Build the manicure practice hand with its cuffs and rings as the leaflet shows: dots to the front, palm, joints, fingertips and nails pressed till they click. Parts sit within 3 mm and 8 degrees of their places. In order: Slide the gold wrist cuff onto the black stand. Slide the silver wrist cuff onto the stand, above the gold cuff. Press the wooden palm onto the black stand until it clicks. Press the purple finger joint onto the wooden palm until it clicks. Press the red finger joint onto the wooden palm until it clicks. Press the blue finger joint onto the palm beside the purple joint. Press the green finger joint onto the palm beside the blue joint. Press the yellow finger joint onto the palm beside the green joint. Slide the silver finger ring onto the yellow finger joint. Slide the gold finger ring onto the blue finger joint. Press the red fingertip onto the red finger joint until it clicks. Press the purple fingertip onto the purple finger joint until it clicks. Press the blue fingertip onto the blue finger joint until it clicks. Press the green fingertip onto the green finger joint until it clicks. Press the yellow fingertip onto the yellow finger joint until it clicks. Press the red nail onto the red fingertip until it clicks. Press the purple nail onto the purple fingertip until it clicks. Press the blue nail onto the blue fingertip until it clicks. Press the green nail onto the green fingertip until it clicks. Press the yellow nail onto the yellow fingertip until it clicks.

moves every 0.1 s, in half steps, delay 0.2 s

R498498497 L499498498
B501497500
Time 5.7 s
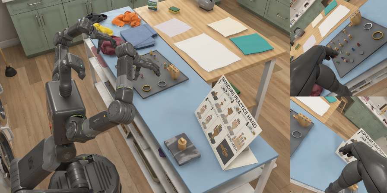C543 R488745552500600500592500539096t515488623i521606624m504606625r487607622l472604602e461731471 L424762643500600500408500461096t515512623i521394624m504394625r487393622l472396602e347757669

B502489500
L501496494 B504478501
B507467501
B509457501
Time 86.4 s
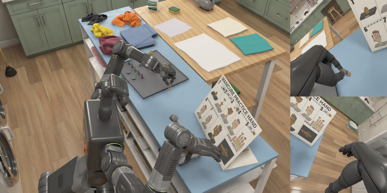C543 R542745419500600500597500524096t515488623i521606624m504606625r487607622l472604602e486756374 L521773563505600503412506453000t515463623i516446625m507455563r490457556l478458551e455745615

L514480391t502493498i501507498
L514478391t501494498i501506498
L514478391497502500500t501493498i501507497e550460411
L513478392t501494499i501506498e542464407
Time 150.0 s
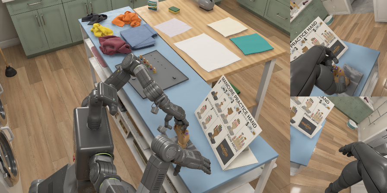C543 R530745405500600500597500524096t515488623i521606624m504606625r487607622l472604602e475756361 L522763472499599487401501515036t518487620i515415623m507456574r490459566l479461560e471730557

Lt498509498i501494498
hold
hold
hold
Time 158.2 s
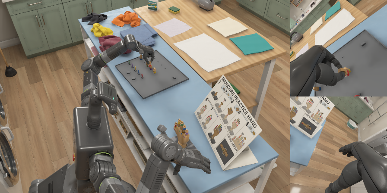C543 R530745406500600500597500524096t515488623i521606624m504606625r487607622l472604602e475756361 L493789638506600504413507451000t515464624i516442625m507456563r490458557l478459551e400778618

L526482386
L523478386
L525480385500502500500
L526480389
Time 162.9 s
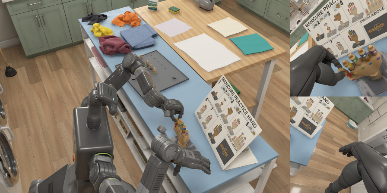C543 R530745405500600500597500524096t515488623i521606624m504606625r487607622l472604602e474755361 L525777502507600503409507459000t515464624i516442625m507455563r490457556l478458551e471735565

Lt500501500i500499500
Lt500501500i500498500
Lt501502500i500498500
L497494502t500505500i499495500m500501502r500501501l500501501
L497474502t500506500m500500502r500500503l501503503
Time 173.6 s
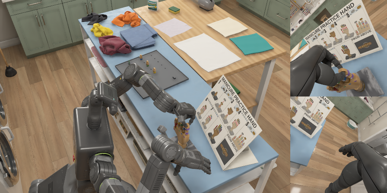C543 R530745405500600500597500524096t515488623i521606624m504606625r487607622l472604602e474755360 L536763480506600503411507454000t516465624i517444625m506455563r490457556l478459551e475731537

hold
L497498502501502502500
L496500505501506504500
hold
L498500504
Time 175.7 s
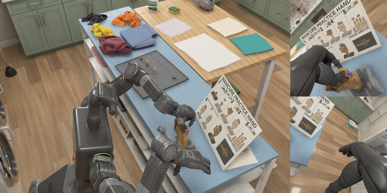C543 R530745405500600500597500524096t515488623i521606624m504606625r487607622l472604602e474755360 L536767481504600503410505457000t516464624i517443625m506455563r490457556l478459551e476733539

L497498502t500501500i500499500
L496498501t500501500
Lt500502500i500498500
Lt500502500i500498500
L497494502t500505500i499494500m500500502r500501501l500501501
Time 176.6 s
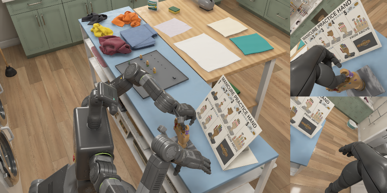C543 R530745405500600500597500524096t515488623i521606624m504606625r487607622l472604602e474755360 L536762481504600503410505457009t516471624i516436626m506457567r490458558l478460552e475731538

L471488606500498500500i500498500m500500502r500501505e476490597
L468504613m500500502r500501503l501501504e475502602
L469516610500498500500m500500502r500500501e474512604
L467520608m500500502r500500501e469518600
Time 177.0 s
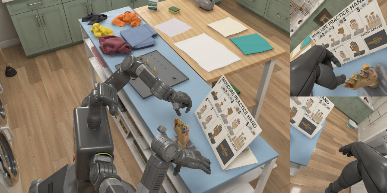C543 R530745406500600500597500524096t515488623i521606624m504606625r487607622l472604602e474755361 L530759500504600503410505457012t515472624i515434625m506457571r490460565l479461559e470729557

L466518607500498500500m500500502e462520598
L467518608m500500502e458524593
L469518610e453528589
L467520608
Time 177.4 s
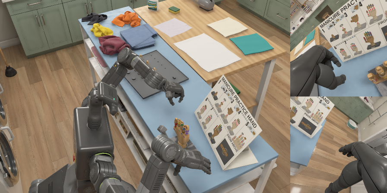C543 R530745405500600500597500524096t515488623i521606624m504606625r487607622l472604602e474755360 L524764523505600503411506456012t515472624i516433626m506457573r490460566l479461560e461734579

L469518607500498500500
L469516607
L467518608e434542569
L467518608501498502500e430544564
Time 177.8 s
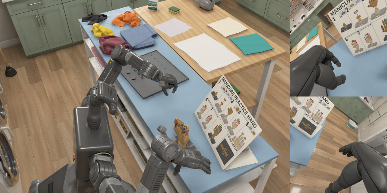C543 R530745406500600500597500524096t515488623i521606624m504606625r487607622l472604602e474755360 L519767543505600503411506455012t515472624i516433626m506457574r490460566l479461560e453740593

L467518608e430546557
L469518607500498500500e429548549
L469520607e427550543
L467520608
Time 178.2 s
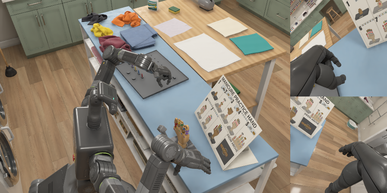C543 R530745406500600500597500524096t515488623i521606624m504606625r487607622l472604602e474755360 L511772569505600503411505454012t515472624i516433626m506457574r490460566l479461560e434752609

L469518607
L467518608502498499500
L469518607
L467518608
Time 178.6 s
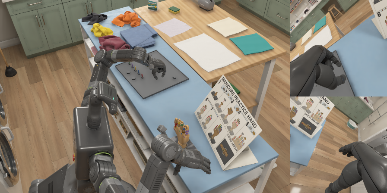C543 R530745406500600500597500524096t515488623i521606624m504606625r487607622l472604602e474755360 L505777592505600503412506454012t515472624i516433626m506457574r490460566l479461560e419763616

L467518608500498500500
L469518607
L467518608
L467520608502498499500
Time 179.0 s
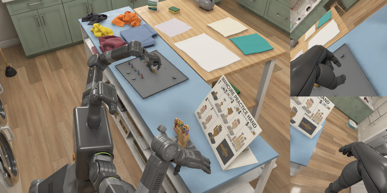C543 R530745406500600500597500524096t515488623i521606624m504606625r487607622l472604602e474755360 L498781615505600503412506453012t515472624i516433626m506457574r490460566l479461560e408772618

L468518606
L469518604
L469518604502498499500
L471518606
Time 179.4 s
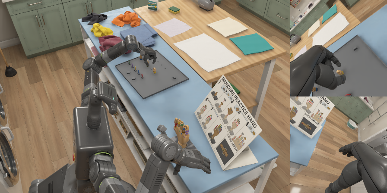C543 R530745406500600500597500524096t515488623i521606624m504606625r487607622l472604602e474755360 L492785638505600503412506452012t515472624i516433626m506457574r490460566l479461560e400777618

L469518607
L468518606500498500500
L469518607
L469518604502498499500
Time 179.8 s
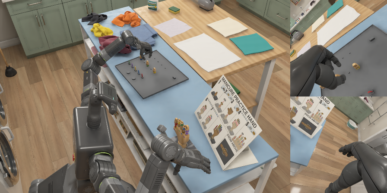C543 R530745406500600500597500524096t515488623i521606624m504606625r487607622l472604602e474755360 L486789658505600503413506451012t515472624i516433626m506457574r490460566l479461560e399778618

Re501500502 L471520606e527482502
L471524603502498499500e538476501
L473528596e550476499
L476542584e562480498
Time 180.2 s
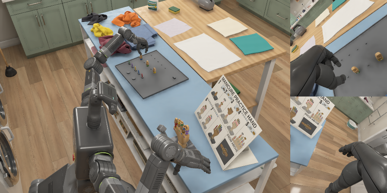C543 R530745406500600500597500524096t515488623i521606624m504606625r487607622l472604602e474755360 L479795683506600503414506450012t515472624i516433626m506457574r490460566l479461560e406775618

L482548562
L489548539
L495532516
L498510504
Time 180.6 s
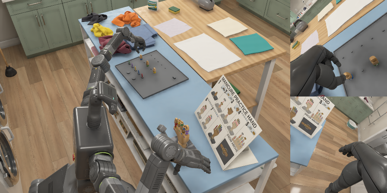C543 R530745406500600500597500524096t515488623i521606624m504606625r487607622l472604602e474755360 L475805697506600503414506450012t515472624i516433626m506457574r490460566l479461560e417773618

hold
L500496497
hold
L500506497
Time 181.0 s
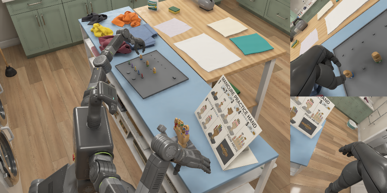C543 R530745406500600500597500524096t515488623i521606624m504606625r487607622l472604602e474755360 L475807698506600503414507450012t515472624i516434626m506457574r490460566l479461560e418773618

L502516496
L500520497
L498520497t500499500i499502500
L496514498t500496500i500505500
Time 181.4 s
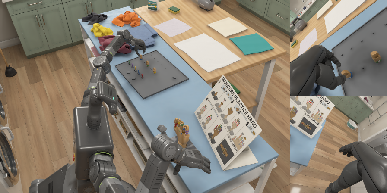C543 R530745406500600500597500524096t515488623i521606624m504606625r487607622l472604602e474755360 L475810698506600503414507450012t515472624i516433626m506457574r490460566l479461560e417775618

L499506498i500506500
L500500497t500496500i501506500
Lt500497500i501506500
Lt500497500i501506500
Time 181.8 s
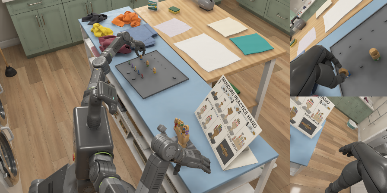C543 R530745406500600500597500524096t515488623i521606624m504606625r487607622l472604602e474755360 L475813698506600503414507450005t515468624i516439626m506457574r490460566l479461560e416776619

Lt500496500i500506500
Lt500499500i500503499
L499496498t500495498i501507497m500500499r500500499l500500499
L499482498t501491497i502510496m500500497r500500497l501500497
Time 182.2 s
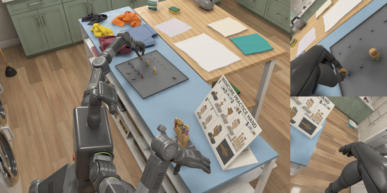C543 R530745406500600500597500524096t515488623i521606624m504606625r487607622l472604602e474755360 L475813698506600503414507450001t515467625i516443627m506457574r490460566l479461560e415776619

L500462493t501488496i502511496
L506444472m500500497r500500497l501499497
L512436447m500500497r500500497l501500497
L519438423m500500497r500500497l500500498
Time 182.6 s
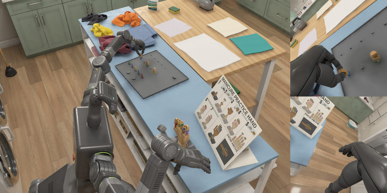C543 R530745406500600500597500524096t515488623i521606624m504606625r487607622l472604602e474755360 L476807696506600503414507450000t515466624i516445625m506457571r490460563l479461557e414775618

L522450407m500500497r500500497l500500498
L526460396500502500500
L528468392t502489497m500500497r500499497l500499498
L528472392
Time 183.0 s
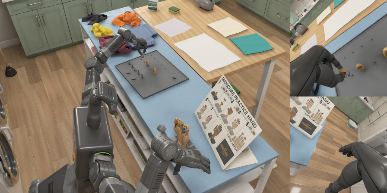C543 R530745406500600500597500524096t515488623i521606624m504606625r487607622l472604602e474755360 L481796678506600504414507450000t515466624i516445625m506457567r490460559l479461554e402777618

L528474392498502501500m500500497l500499498
L528474390m500499498r499499499l500499499
L528474392
L528474392498502501500
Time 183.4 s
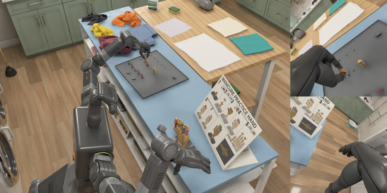C543 R530745406500600500597500524096t515488623i521606624m504606625r487607622l472604602e474755360 L487791656506600504413507451001t515466624i516445625m507456564r490459557l479459552e398779618

L528474392m500499499r500499499l500499499
L530474391
Re501500502 L528474392497502500500e524476502
L528474392e530468500
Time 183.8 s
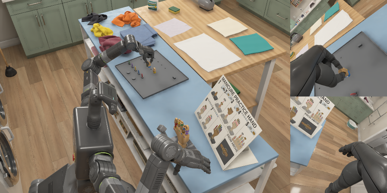C543 R530745406500600500597500524096t515488623i521606624m504606625r487607622l472604602e474755360 L493786634505600504413507451001t515466624i516445625m507455563r490458556l478458551e401777618

L527472394500502500500
L527474391
L527474394498502501500
L527474394
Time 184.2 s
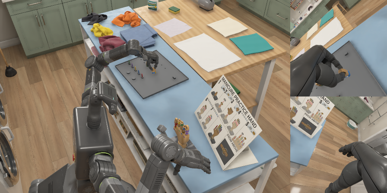C543 R530745406500600500597500524096t515488623i521606624m504606625r487607622l472604602e474755360 L499781611506600504412507452001t515466624i516445625m507455563r490458556l478458551e408771618

L528474395498502501500e556450487
L528474392500502500500
L526474396500502500500
L525474395
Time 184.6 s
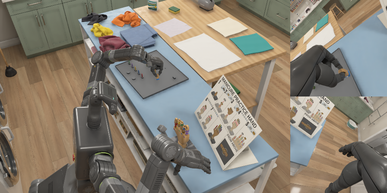C543 R530745406500600500597500524096t515488623i521606624m504606625r487607622l472604602e474755360 L505775588505600504412506453001t515466624i516445625m507455563r490458556l478458551e421761615

L527474394e569444462
L527474394500502500500e567442456
L526472396e568446450
L525472398e567450443
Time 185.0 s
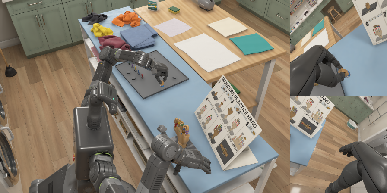C543 R530745406500600500597500524096t515488623i521606624m504606625r487607622l472604602e474755360 L511771569505600504412506454001t515466624i516445625m507455563r490458556l478458551e432752610

L525476395497502500500e565452437
L527474394
L526472396500502500500
L526476396500502500500
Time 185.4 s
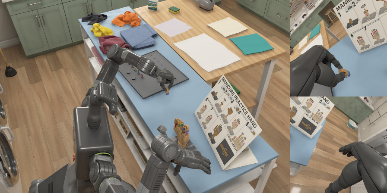C543 R530745405500600500597500524096t515488623i521606624m504606625r487607622l472604602e474755360 L518765544505600503411506455001t515466624i516445625m507455563r490458556l478458551e450739594

L526476396e551464415
L526474396e544466410
L526472396499502498500e539468404
L525474398
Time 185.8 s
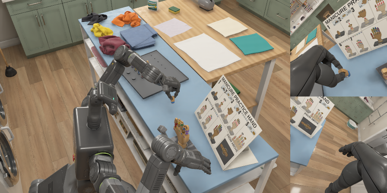C543 R530745405500600500597500524096t515488623i521606624m504606625r487607622l472604602e474755360 L524760521504600503411505456001t515466624i516445625m507455563r490458556l478458551e461731576

L525476398500502500500
L526480396
L526488399499502498500
L519502417
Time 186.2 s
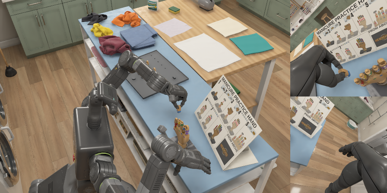C543 R530745405500600500597500524096t515488623i521606624m504606625r487607622l472604602e474755360 L530756499504600503410505457001t515466624i516445625m507455563r490458556l478458551e469727555

L512516443e512504443
L505518471
hold
L498498501
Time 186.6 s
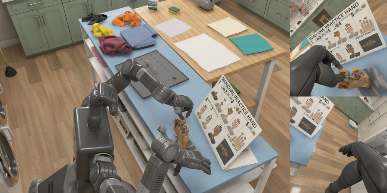C543 R530745405500600500597500524096t515488623i521606624m504606625r487607622l472604602e474755361 L534758485504600503410505457001t515466624i516445625m507455563r490458556l478458551e472728542

hold
hold
L498500501500498500500
L500504503500496500500
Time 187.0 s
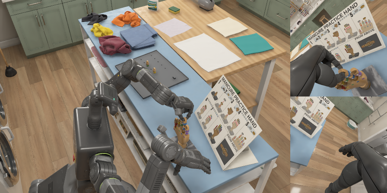C543 R530745405500600500597500524096t515488623i521606624m504606625r487607622l472604602e474755361 L534758485504600503410505457001t515466624i516445625m507455563r490458556l478458551e472728542

L499506506500496500500
L498506504
L497506502500498500500
L497508502
